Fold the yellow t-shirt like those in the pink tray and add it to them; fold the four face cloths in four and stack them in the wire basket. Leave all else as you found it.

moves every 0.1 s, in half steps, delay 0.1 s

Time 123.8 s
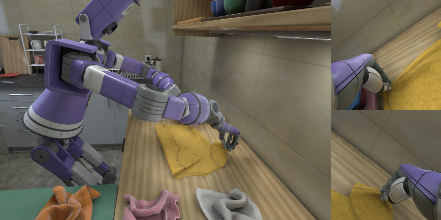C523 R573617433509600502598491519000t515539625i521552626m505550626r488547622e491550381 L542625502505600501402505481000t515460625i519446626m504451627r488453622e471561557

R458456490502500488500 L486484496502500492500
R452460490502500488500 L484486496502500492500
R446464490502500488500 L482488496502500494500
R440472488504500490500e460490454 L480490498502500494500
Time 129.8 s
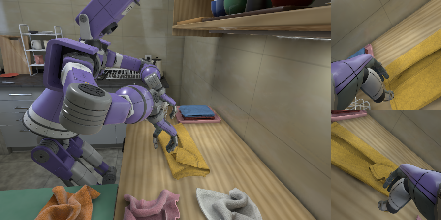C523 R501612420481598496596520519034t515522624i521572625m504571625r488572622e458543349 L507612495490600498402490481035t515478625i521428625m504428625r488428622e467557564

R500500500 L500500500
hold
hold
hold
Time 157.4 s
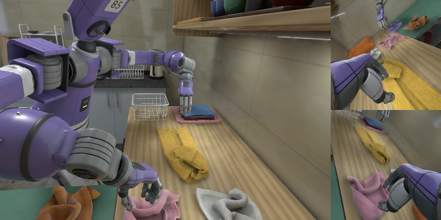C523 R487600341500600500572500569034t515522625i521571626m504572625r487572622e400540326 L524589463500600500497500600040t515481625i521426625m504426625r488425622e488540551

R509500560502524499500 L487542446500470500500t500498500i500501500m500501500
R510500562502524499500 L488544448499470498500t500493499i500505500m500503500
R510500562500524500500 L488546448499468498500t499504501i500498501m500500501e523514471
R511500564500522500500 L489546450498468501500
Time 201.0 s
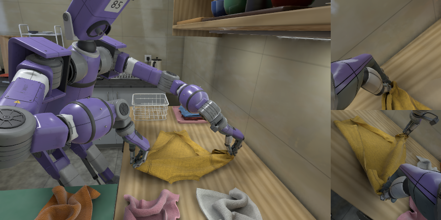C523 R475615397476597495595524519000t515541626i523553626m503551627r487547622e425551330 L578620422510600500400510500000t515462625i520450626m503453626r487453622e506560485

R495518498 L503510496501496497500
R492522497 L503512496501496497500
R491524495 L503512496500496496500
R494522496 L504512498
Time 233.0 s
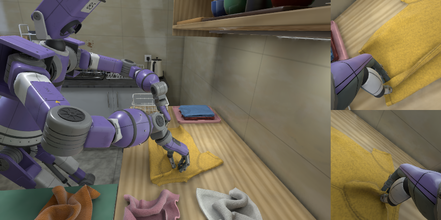C523 R516626407499600499599501511015t515533625i521563625m504564626r487565622e445557349 L493626485452587495413451491019t515470625i521435626m504436625r487435622e445556539

R502498502503500484500t500493499i500506500m500506499r501505499 L502494500503500484500t500505500r500495499
R502498500501500484500t500499500m500503500 L504496500503500484500
R502498502501500484500 L504496500501500484500
R502498502503500484500 L502496500501500484500
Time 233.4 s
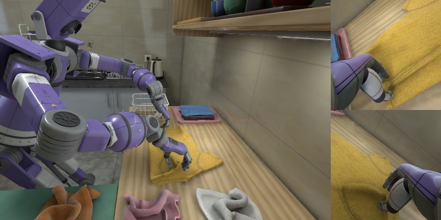C523 R517626407511599501599489511035t515522624i521572625m504572625r488572621e442559347 L495625485463593496408463490035t515478625i521428626m504429625r487428621e443555542

R500500502503500486500 L502496500501500488500
R502498500501500490500 L502498500501500490500
R508500504 L502498500502500492500
R514500507e513496509 L500500500500500492500
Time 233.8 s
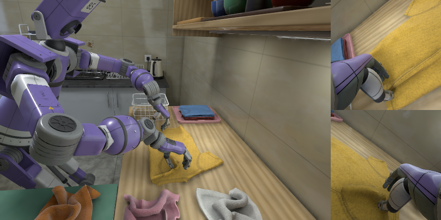C523 R518625407520598502597480511035t515522624i521572625m504572625r488572621e440561346 L495625485471596497405471489035t515478625i521428626m504429625r487428621e442556544

R523502511 L500500500501500488500
R529500514 L502500502503500482500
R535502518 L504498500503500478500
R543500520 L506498502501500478500e490502509
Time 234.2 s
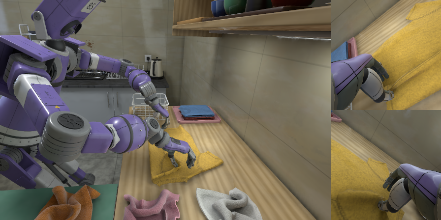C523 R524626411519598502597480511035t515522624i521572625m504572625r488572621e445562350 L496625485484599498402484489035t515478625i521428626m504429625r487428621e440557546

R545500519 L510500501503500476500
R545500517 L512500501503500476500
R541500514500500502500 L512500501503500476500
R539494510500500504500 L518498503503500476500
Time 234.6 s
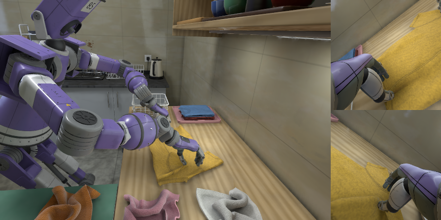C523 R532626414519598502598481511035t515522625i521572625m504572625r488572621e449562356 L499624485499600500401499489035t515478625i521428626m504429625r487428621e438558547

R533488508498500508500 L532500504503500478500
R526480505497502514500 L548496505501500484500
R520468501497502516500 L552480505500500498500e519484487
R516460501499500516500e523464515 L542466504499500510500e523464489
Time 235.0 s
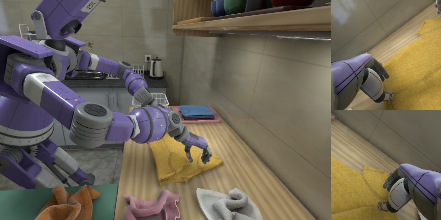C523 R539622415511599501599489511035t515522625i521572625m504572625r488572621e454560362 L507624486512599501401512489035t515478625i521428626m504429625r487428621e438560546

R512460501499500514500 L530452502499500514500
R508462502499500510500 L516450501499500514500
R504472502498500508500 L508458502499500510500
R502478500500500506500 L502470502498500508500
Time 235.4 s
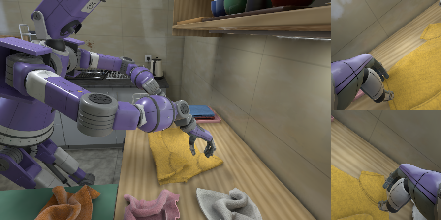C523 R541614415502600500599498511035t515522625i521572625m504572625r488572621e458553365 L512614487503600500401503489035t515478625i521428626m504429625r487428621e442553544

R500490500 L500484500
L500494500
hold
hold
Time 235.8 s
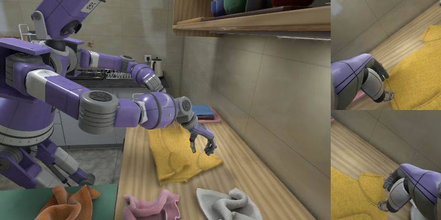C523 R541613415500600500599500511035t515522625i521572625m504572625r488572621e459552365 L512611487500600500401500489035t515478625i521428626m504429625r487428621e443551544

R494500496
R486500493 L500500500
R477500487
R469502484
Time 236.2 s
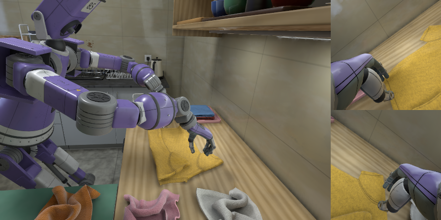C523 R538612414500600500599500511035t515522625i521572625m504572625r488572621e457552362 L512611487500600500401500489035t515478625i521428626m504429625r487428621e443551545

R461504482
R459506480
R457508480e476494465
R455508481
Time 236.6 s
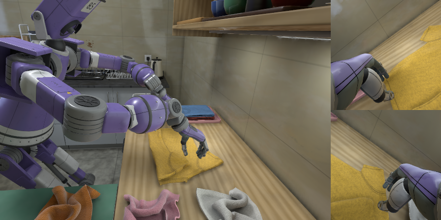C523 R530613410500600500599500511035t515522625i521572625m504572625r488572621e453552356 L512611487500600500401500489035t515478625i521428626m504429625r487428621e443551545

R455510483
R453514483
R455516487
R457520488
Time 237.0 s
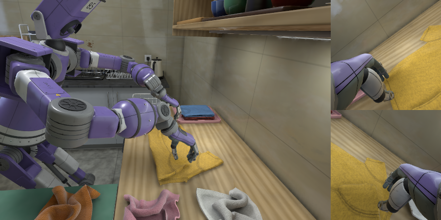C523 R521616407500600500599500511035t515522625i521572625m504572625r488572621e447552349 L512611487500600500401500489035t515478625i521428626m504429625r487428621e443551544

R461526490
R465532492
R478536495
R492536498
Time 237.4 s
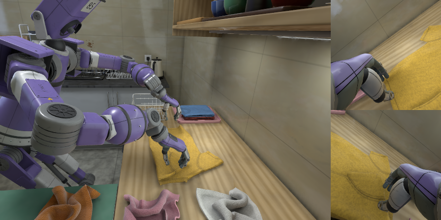C523 R513622405500600500599500511035t515522625i521572625m504572625r488572621e442554345 L512611487500600500401500489035t515478625i521428626m504429625r487428621e443551544

R498530500
R500520500
R500512500
hold
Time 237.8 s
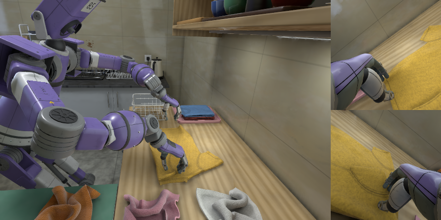C523 R512627405500600500599500511035t515522625i521572625m504572625r488572621e442557345 L512611487500600500401500489035t515478625i521428626m504429625r487428621e443551544

hold
hold
R496500498
R492500498
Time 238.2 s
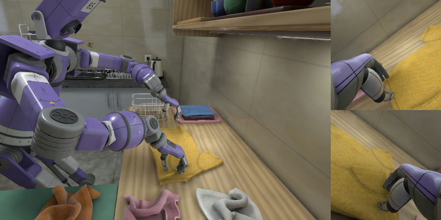C523 R512627405500600500599500511035t515522625i521572625m504572625r488572621e442557346 L512611487500600500401500489035t515478625i521428626m504429625r487428621e443551544

R486500497e498490494
R482500495e493490490
R482498493
R480500493
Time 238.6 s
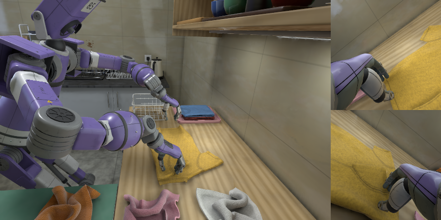C523 R509627404500600500599500511035t515522625i521572625m504572625r488572621e441556344 L512611487500600500401500489035t515478625i521428626m504429625r487428621e443551544

R480500495
R480500495
R482500495
R482500495
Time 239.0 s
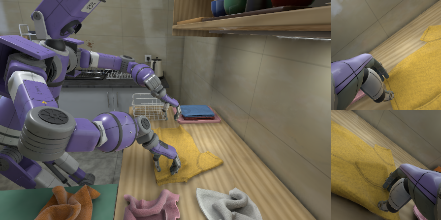C523 R505627403500600500599500511035t515522624i521572625m504572625r488572621e438555342 L512611487500600500401500489035t515478625i521428626m504429625r487428621e443551544

R484500495
R488500497
hold
hold
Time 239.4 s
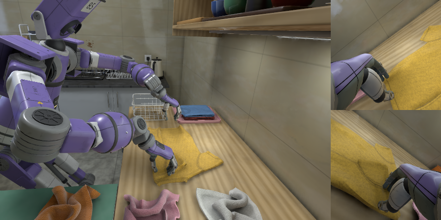C523 R502627402500600500599500511035t515522624i521572625m504572625r488572621e436555340 L512611487500600500401500489035t515478625i521428626m504429625r487428621e443551544

hold
R496500498
R490500497
R486502497
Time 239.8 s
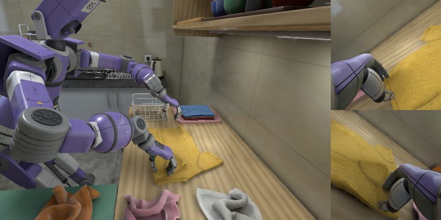C523 R501627402500600500599500511035t515522624i521572625m504572625r488572621e436555340 L512611487500600500401500489035t515478625i521428626m504429625r487428621e443551544

R484500497
R482500497
R482500497
R484502497
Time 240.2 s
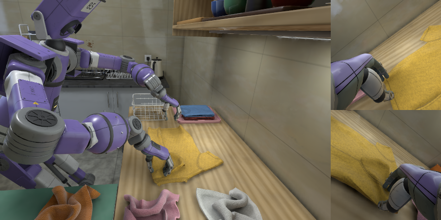C523 R497627401500600500599500511035t515522624i521572625m504572625r488572621e433555338 L512611487500600500401500489035t515478625i521428626m504429625r487428621e443551544

R488502497
R494500498
hold
R500500500
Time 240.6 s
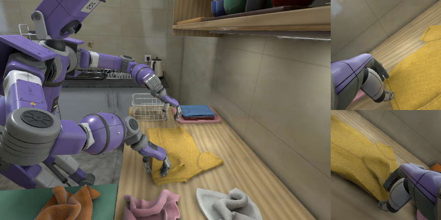C523 R496627401500600500599500511035t515522624i521572625m504572625r488572621e432555337 L512611487500600500401500489035t515478625i521428626m504429625r487428621e443551544

hold
R500498500
R500488500
R500476500
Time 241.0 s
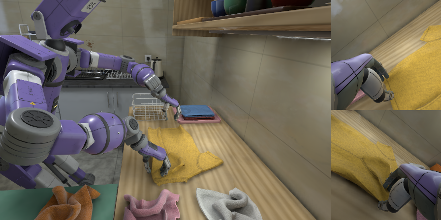C523 R495627401500600500599500511035t515522624i521572625m504572625r488572621e432555337 L512611487500600500401500489035t515478625i521428626m504429625r487428621e443551544

R500464500
R502454502
R519450509
R533452518
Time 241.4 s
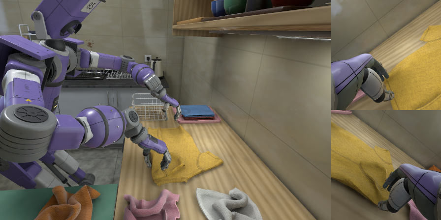C523 R496619401500600500599500511035t515522624i521572625m504572625r488572621e431552336 L512611487500600500401500489035t515478625i521428626m504429625r487428621e443551544

R548462525e539488524
R556472527
R564484526
R565496522
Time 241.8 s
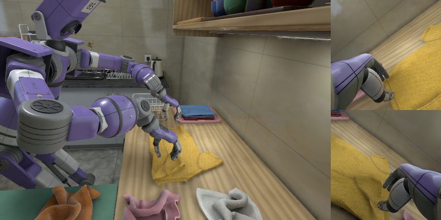C523 R507611406500600500599500511035t515522624i521572625m504572625r488572621e438550340 L512611487500600500401500489035t515478625i521428626m504429625r487428621e443551545

R567500520
R567498520
R567500516
R567500514e536496542
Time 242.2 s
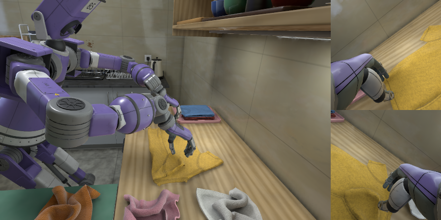C523 R521611410500600500599500511035t515522624i521572625m504572625r488572621e447551349 L512611487500600500401500489035t515478625i521428626m504429625r487428621e443551545

R561500513
R553498509
R538502506
R530500504
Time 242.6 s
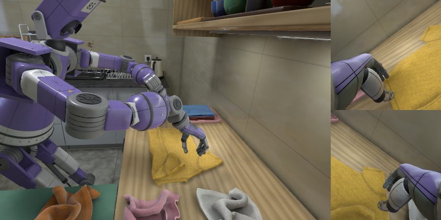C523 R533611413499600500599500511035t515522624i521572625m504572625r488572621e454551357 L512611487500600500401500489035t515478625i521428626m504429625r487428621e443551544

R516500501
hold
hold
hold
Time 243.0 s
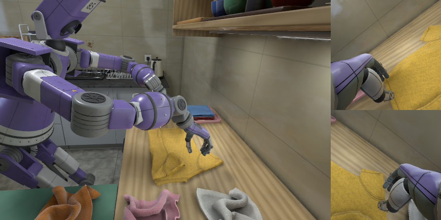C523 R536611413500600500599500511035t515522624i521572625m504572625r488572621e456551360 L512611487500600500401500489035t515478625i521428626m504429625r487428621e443551544

B501500500
B509500500
B524500501
B540500502
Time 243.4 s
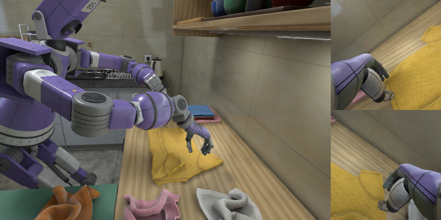C523 R537611413501600500599499511035t515522624i521572625m504572625r488572621e457551360 L514611487500600500401500489035t515478625i521428626m504429625r487428621e444551545

B549500502
B550500501
B542500501
B527500501
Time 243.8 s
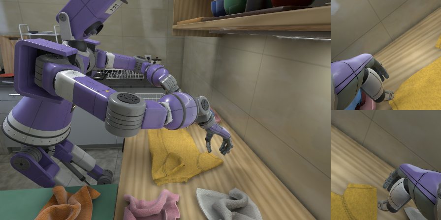C523 R561612416500600500599500511035t515522624i521572625m504572625r488572621e480551363 L537612490500600500401500488035t515478625i521428626m504429625r487428621e466551547

hold
hold
hold
hold
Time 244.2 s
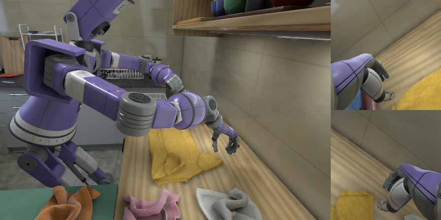C523 R562611417500600500599500511035t515522624i521572625m504572625r488572621e483551363 L539611490500600500401500488035t515478625i521428626m504429625r487428621e469551548

hold
hold
hold
R498502502 L490502501
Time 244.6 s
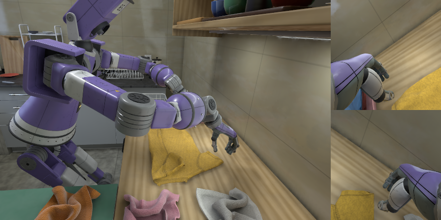C523 R562611417500600500599500511035t515522624i521572625m504572625r488572621e483551363 L539611490500600500401500488035t515478625i521428626m504429625r487428621e468551547

R500506504 L484506503
R502510508 L474512505
R500514508 L466516504
R500516508 L464522504
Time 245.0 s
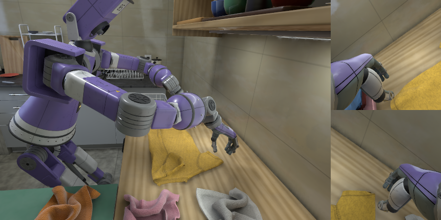C523 R563613418500600500599500511035t515522624i521572625m504572625r488572621e483552364 L535613491500600500401500488035t515478625i521428626m504429625r487428621e467552549

R500516506 L468526504
R502516506 L480534503502502500500
R502516504 L490540503
R502518504 L496542500
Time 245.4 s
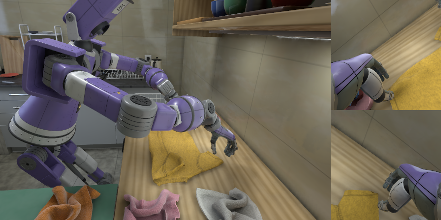C523 R563616419500600500599500512035t515522624i521572625m504572625r488572621e484554365 L529619492500600500401500489035t515478625i521428626m504429625r487428621e464555552

R500518502 L500540500e500514494
R500514502 L500534500e502510494
R502508502 L502522500
L500512500
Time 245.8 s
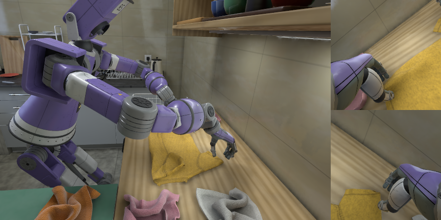C523 R563619419500600500599500511035t515522624i521572625m504572625r488572621e484555366 L529627492500600501401500489035t515478625i521428626m504429625r487428621e464558550

hold
hold
hold
Lt500493500i500507500m500505500r500505500
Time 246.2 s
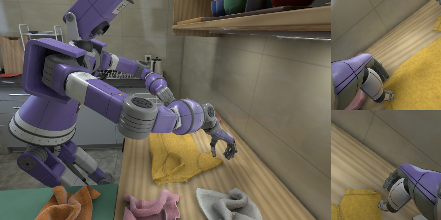C523 R563620420500600500599500511035t515522624i521572625m504572625r488572621e484556367 L529628492500600500401500489035t515478625i521428626m504429625r487428621e464559550

hold
Lt500493500i500507500m500505500r500505500
Lt500494500i500507500m500505500r500505500
Lt500495500i500507500m500505500r500505500
